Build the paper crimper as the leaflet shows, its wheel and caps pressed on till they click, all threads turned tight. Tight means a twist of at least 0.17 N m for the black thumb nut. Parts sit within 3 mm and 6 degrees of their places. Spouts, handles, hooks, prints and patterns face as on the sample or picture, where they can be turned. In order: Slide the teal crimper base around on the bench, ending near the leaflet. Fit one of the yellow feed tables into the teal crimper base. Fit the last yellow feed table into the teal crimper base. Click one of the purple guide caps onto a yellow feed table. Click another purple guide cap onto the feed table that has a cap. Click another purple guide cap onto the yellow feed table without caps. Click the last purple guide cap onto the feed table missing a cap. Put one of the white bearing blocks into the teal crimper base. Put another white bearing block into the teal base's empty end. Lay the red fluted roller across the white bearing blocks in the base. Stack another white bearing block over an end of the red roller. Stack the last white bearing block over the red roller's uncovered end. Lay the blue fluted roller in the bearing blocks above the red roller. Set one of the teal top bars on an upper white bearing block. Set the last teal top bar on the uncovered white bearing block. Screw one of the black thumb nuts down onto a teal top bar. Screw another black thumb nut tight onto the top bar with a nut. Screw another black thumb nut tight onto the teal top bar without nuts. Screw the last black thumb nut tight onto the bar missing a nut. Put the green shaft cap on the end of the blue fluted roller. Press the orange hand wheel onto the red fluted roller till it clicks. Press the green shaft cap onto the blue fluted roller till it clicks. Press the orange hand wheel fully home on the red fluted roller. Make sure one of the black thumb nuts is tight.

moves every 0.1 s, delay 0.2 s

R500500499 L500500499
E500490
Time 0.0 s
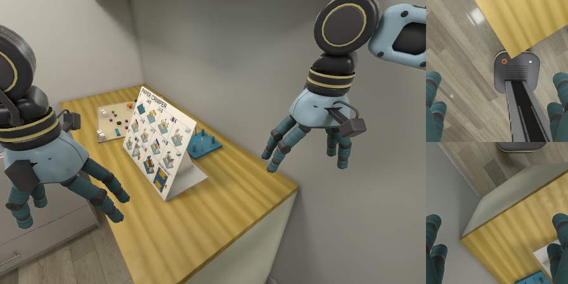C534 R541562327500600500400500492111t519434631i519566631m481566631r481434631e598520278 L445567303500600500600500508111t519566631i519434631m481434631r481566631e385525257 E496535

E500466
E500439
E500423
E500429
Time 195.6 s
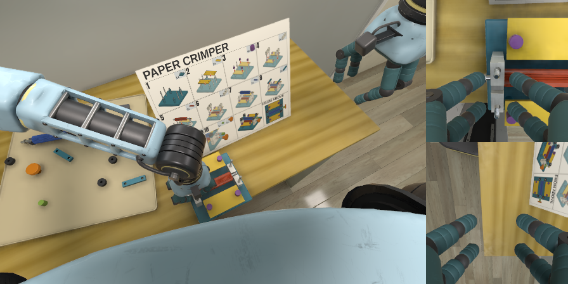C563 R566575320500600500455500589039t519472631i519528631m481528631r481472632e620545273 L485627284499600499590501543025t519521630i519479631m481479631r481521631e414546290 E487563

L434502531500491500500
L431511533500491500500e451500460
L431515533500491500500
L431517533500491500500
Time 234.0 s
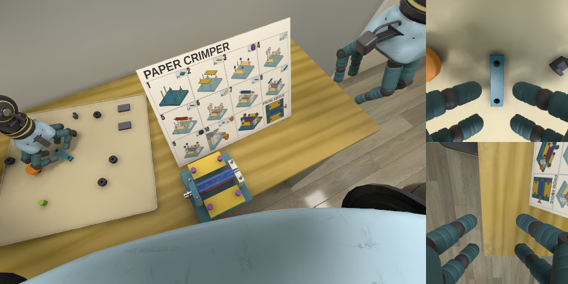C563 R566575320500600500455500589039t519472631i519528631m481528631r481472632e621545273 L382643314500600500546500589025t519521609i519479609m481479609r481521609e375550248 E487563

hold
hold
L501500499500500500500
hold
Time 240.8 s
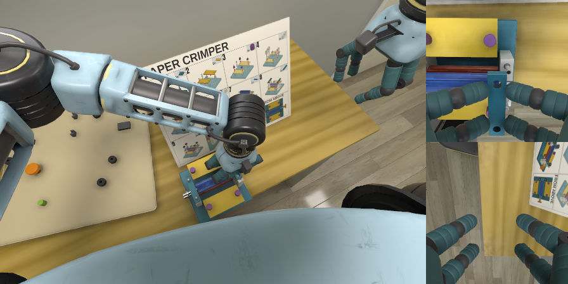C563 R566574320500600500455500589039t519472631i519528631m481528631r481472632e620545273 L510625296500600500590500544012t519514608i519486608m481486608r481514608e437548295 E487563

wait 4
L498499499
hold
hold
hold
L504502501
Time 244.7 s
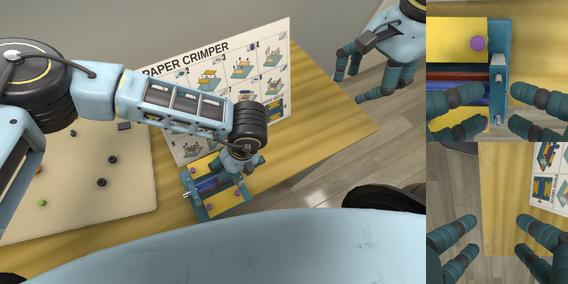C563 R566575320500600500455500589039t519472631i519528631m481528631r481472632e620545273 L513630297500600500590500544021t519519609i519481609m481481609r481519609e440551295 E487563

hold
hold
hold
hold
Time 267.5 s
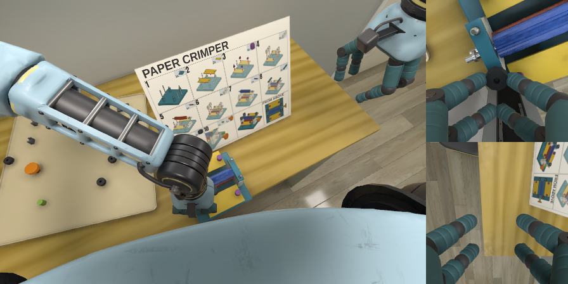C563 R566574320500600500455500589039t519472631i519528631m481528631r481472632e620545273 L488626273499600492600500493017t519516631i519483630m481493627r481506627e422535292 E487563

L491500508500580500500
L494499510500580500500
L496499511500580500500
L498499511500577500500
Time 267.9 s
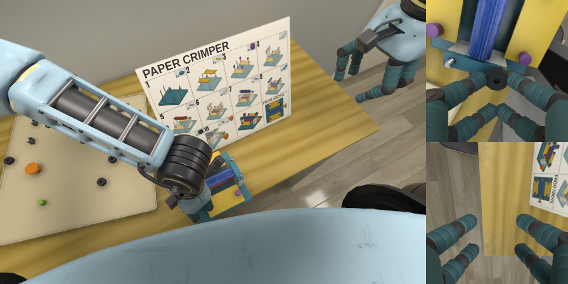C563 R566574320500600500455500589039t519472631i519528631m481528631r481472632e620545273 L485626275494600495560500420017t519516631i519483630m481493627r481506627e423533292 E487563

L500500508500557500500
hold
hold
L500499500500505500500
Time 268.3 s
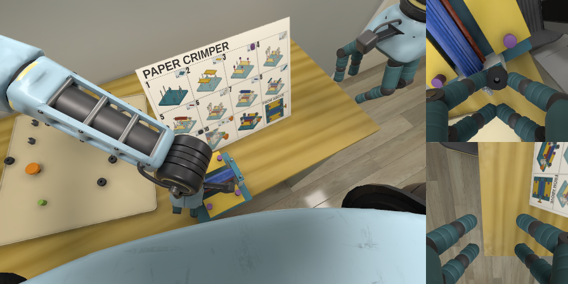C563 R566574320500600500455500589039t519472631i519528631m481528631r481472632e620545273 L484626279492600501485500401017t519516631i519483630m481493627r481506627e424532291 E487563

hold
hold
hold
L500500499500497500500t500492497i500511496m500503499r500496498
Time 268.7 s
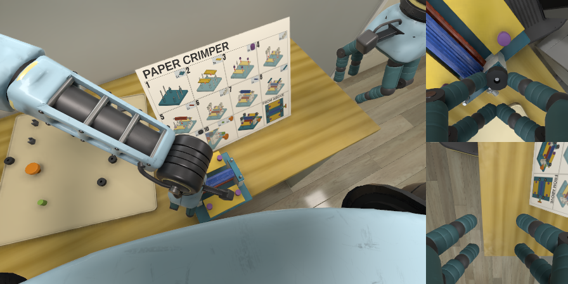C563 R566574320500600500455500589039t519472631i519528631m481528631r481472632e620545273 L484626279492600502472500404017t519516631i519483630m481493627r481506627e424531291 E487563

L500500498500492500500t500497499i500504499m500501500r500499500
L499499495500473500500t500501500i500499500m500499500r500501500
L499498491500452500500t500503500i500497500m500497500r500503500e498502500
L500498489501435500500t500504500i500495500m500495500r500505500e497503500
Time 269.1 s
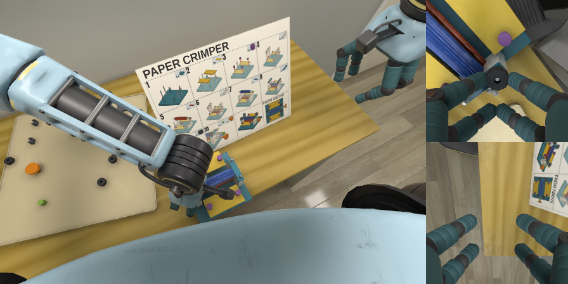C563 R566574320500600500455500589039t519472631i519528631m481528631r481472632e620545273 L484626279492600502476500403018t519517631i519483630m481493627r481506627e425531291 E487563

L502499488501426500500e499504500
L504499488501423500500t500502500i500498500
L506499489500422500500m500494502r500507502
L508500491500422500500m500492503r500509503
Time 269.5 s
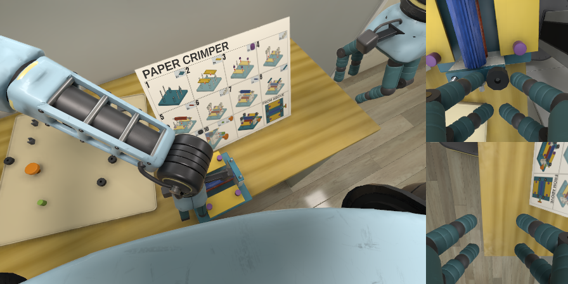C563 R566574320500600500455500589039t519472631i519528631m481528631r481472632e620545273 L484626277492600498530500405026t519521631i519479631m481489627r481510627e424532291 E487563

L509500493500422500500m500492503r500509503
L510500495500422500500m500494502r500507502
L511500497500422500500i500499500m500496501e499503500
L511500500500422500500
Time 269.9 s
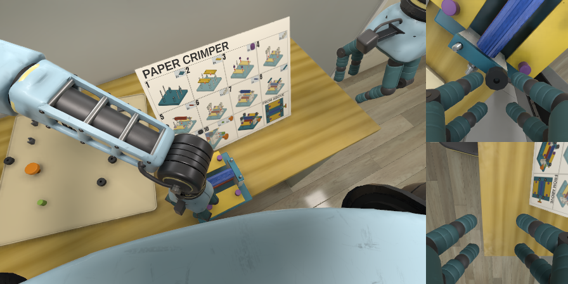C563 R566574320500600500455500589039t519472631i519528631m481528631r481472632e620545273 L487626274497600492595500468027t519522631i519478631m481481630r481519630e423534292 E487563

L510500502500422500500
L509499505501422500500
L508499506501422500500t500495500i500504500m500504500r500496500
L506500508501422500500
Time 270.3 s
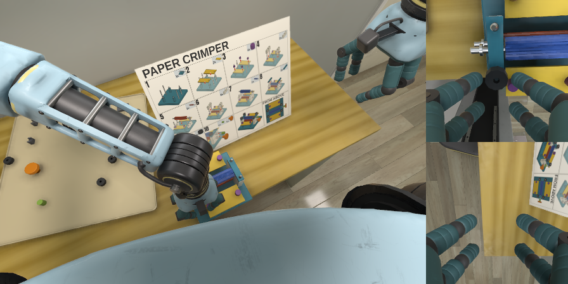C563 R566574320500600500455500589039t519472631i519528631m481528631r481472632e620545273 L490625274504600492588500548028t519522631i519477631m481478631r481522631e422535292 E487563

L504501508500426499500t500495500m500504500r500496500
L502501507500443499500t500497500i500504500m500504500r500496500
L501501503500468500500t500501500
L499500498500506500500t500496499i500505499m500504499r500495499e502497500
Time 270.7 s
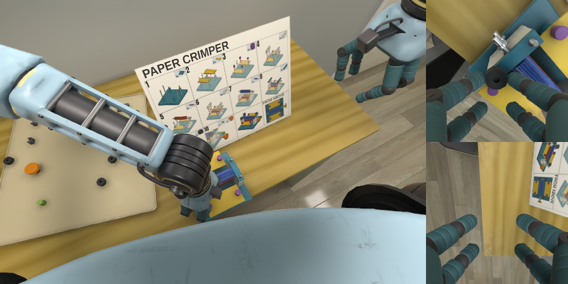C563 R566574320500600500455500589039t519472631i519528631m481528631r481472632e620545273 L493625277508600498526500597020t519518631i519481631m481482631r481518631e421536292 E487563

L498500493500539500500t500492497i500510496m500510496r500490496
L496500490500562500500t500488495i500515494m500513494r500486494
L494500489500573500500r500489495
L491500490500578500500t500489496i500515494m500507497r500493497
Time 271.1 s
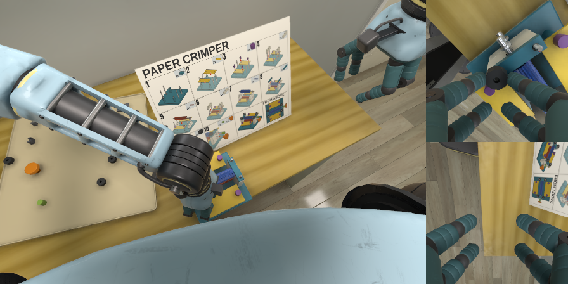C563 R566574320500600500455500589039t519472631i519528631m481528631r481472632e620545273 L493626277508600498522500598018t519517631i519482631m481487630r481513630e421537292 E487563

L489500492500579500500e503494500
L488499494500580500500
L487499496500580500500
L487499499499580500500
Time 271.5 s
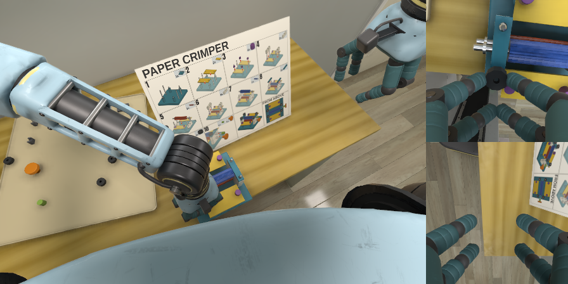C563 R566574320500600500455500589039t519472631i519528631m481528631r481472632e620545273 L490626274503600493590500543017t519516630i519483630m481493627r481506627e422536292 E487563

L487499502499580500500
L488500504500580500500
L490500506500579500500e503493500
L492499508500579500500e506492499
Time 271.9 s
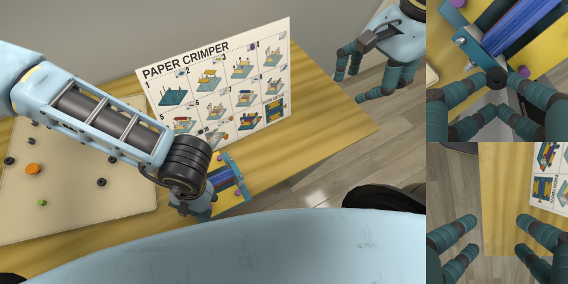C563 R566574320500600500455500589039t519472631i519528631m481528631r481472632e620545273 L487626273497600492596500471017t519516630i519483630m481493627r481506627e423534292 E487563

L494499510500579500500e505491499
L496499511500580500500e505492499
L498499511500576500500
L500499508500556500500
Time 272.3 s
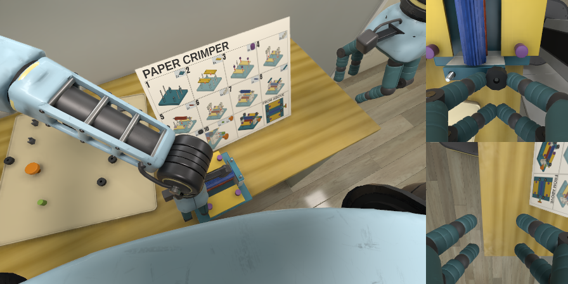C563 R566574320500600500455500589039t519472631i519528631m481528631r481472632e620545273 L484626276492600497532500405017t519516630i519483630m481493627r481506627e424532292 E487563

L501499505500533500500
hold
L500499500
hold
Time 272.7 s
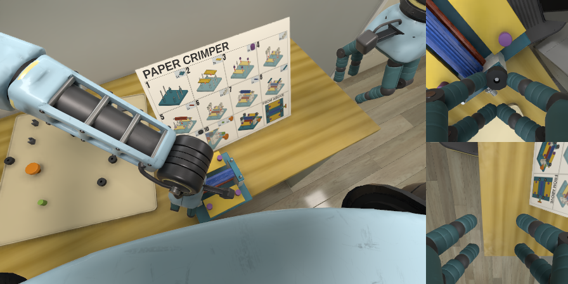C563 R566574320500600500455500589039t519472631i519528631m481528631r481472632e620545273 L484626279492600502477500403017t519516631i519483630m481493627r481506627e425531291 E487563

hold
L500499499500498500500t500492497i500511496m500504499r500496499
L500499498500492500500t500497499i500504499m500501500r500499500
L499499495500473500500t500501500i500499500m500499500r500501500
L499498492500451499500t500503500i500497500m500497500r500503500
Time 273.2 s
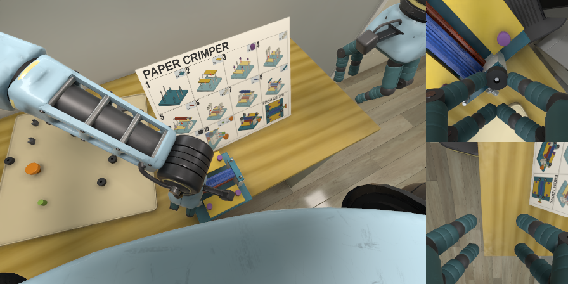C563 R566574320500600500455500589039t519472631i519528631m481528631r481472632e620545273 L484626279492600502472500404017t519516631i519483630m481493627r481506627e425531291 E487563

L500498489500434499500t500504500i500495500m500495500r500505500
L502499488501426500500e495505501
L505499488500423500500t500502500i500499500e499504500
L507500489500422500500t500501500m500494501r500506501
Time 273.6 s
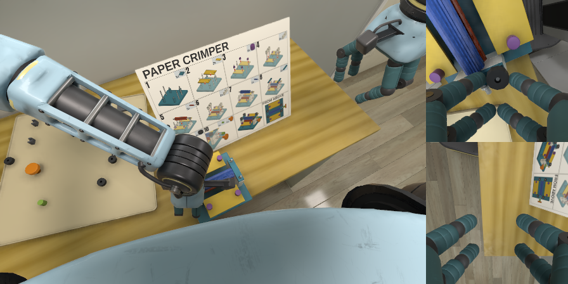C563 R566574320500600500455500589039t519472631i519528631m481528631r481472632e620545273 L484626277492600499511500401024t518520631i519480630m481491627r481509627e424532291 E487563

L508500491500421500500i500500501m500492502r500508502
L509500493500421500500m500492503r500509503
L510500495500421500500m500494502
L511500497500421500500t500501500i500499500m500496502r500504502
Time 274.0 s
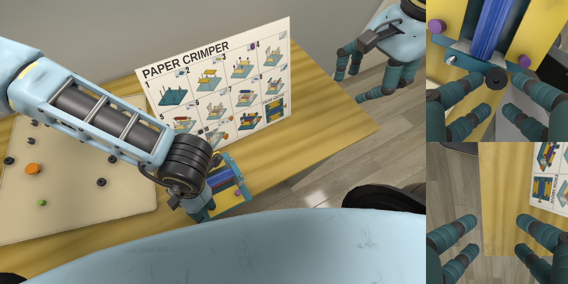C563 R566574320500600500455500589039t519472631i519528631m481528631r481472632e620545273 L486625274495600493581500441027t518522631i519479631m481485628r481515628e423533291 E487563

L511499500500421500500m500497501r500503501
L510499502500421500500
L509499505500421500500e499501500
L508500506500421500500t500495500i500505500m500504500r500495500
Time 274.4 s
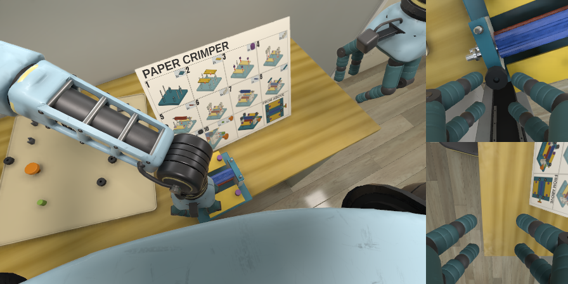C563 R566574320500600500455500589039t519472631i519528631m481528631r481472632e620545273 L489625273502600492598500521028t518523631i519478631m481479631r481521631e422535292 E487563

L506501508500422500500r500495500
L504501509500425500500t500495500i500505500m500504500r500495500
L502501507500443500500t500499500i500501500m500501500r500499500
L500500504501467500500t500496499i500507498m500506498r500494498
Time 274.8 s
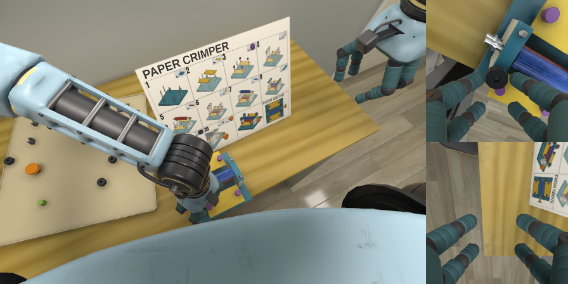C563 R566574320500600500455500589039t519472631i519528631m481528631r481472632e620545273 L492626276507600496550500587023t518519631i519480631m481480631r481519631e422536292 E487563

L499500498501506500500t500492497i500513495m500512496r500488495
L498500493500539500500t500490496i500517493m500515494r500485494
L496500490500563500500m500511496e503494500
L494500489500574500500t500490497i500517494m500507498r500493498e504493500
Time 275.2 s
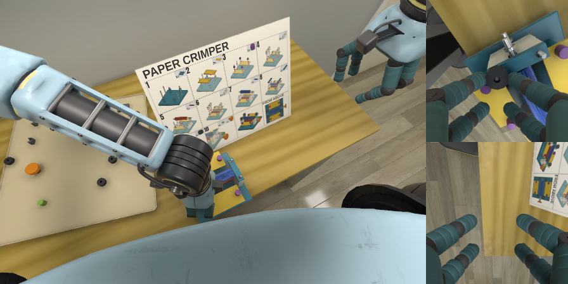C563 R566574320500600500455500589039t519472631i519528631m481528631r481472632e620545273 L493626278508600499507500600018t518517631i519482631m481486629r481513629e421537292 E487563

L491499490500579500500
L490499491500580500500m500505498
L488500494500581500500r500495498
L488500497499581500500
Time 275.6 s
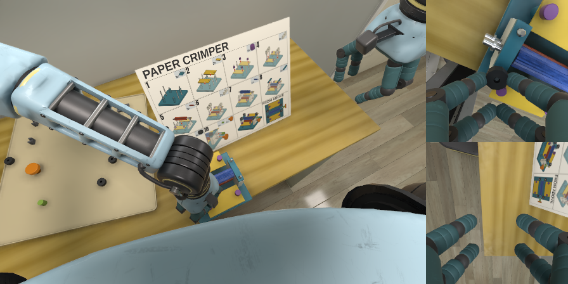C563 R566575320500600500455500589039t519472631i519528631m481528631r481472632e620545273 L491626275506600494570500571017t518516630i519483631m481493627r481506627e422535292 E487563

L487499499499581500500
L488499502500580500500t500491497i500515495m500503499r500497499
L489500504500580500500t500492497i500514495e503493500
L490500506500580500500m500502499r500498499e506491499
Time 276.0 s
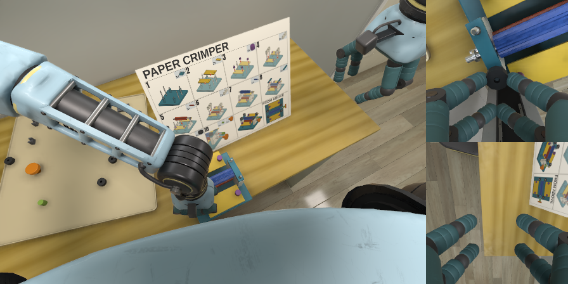C563 R566575320500600500455500589039t519472631i519528631m481528631r481472632e620545273 L488626273499600492600500493017t518516631i519483631m481493627r481506627e423535292 E487563

L492500508500581500500i500513495m500502499
L494499510500581500500t500493497m500501499r500498499
L496499511500581500500t500493498
L499499511500577500500t500492498i500514495m500503499
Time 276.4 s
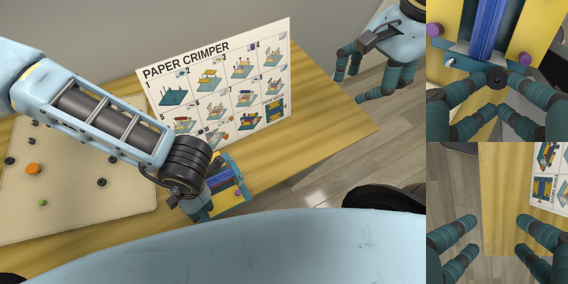C563 R566574320500600500455500589039t519472631i519528631m481528631r481472632e620545273 L485626275494600494569500428017t518516631i519483631m481493628r481506628e424532292 E487563

L500500507500557500500t500490497i500516494m500505498r500495498
Lt500489496r500495497
Lt500490496i500515494m500504498r500496498
L500499500500505500500t500492497i500513495m500502499r500498499
